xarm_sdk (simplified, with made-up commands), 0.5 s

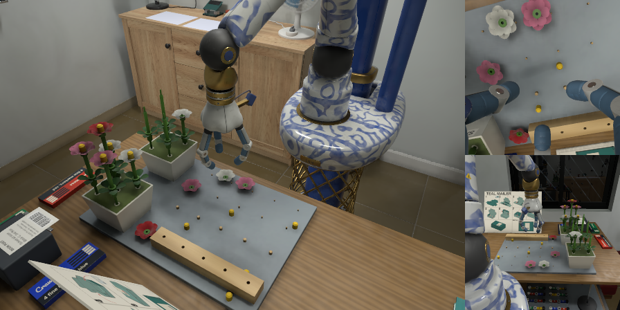R 457 -98 955, -1 -1 -100, 68 74 -1, 53, tips 0 -34 147, 30 18 147, -30 17 146. Base. Camera 968 263 1426, -67 -44 -60, -54 84 -1
arm.set_servo_cartesian([456.8, -97.9, 954.9, -179.4, -0.1, 137.5])
arm.set_gripper_position(317)
arm.move_thumb(0.0, -34.2, 146.7)
arm.move_index(30.3, 17.6, 146.9)
arm.move_middle(-29.6, 17.1, 146.5)
base.move(0.0, 0.0, 0.0)

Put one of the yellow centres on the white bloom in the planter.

arm.set_servo_cartesian([470.4, -65.9, 862.0, -179.9, 0.1, 137.5])
arm.set_gripper_position(318)
arm.move_thumb(0.0, -34.0, 146.7)
arm.move_index(29.7, 17.1, 146.8)
arm.move_middle(-29.8, 17.1, 146.4)
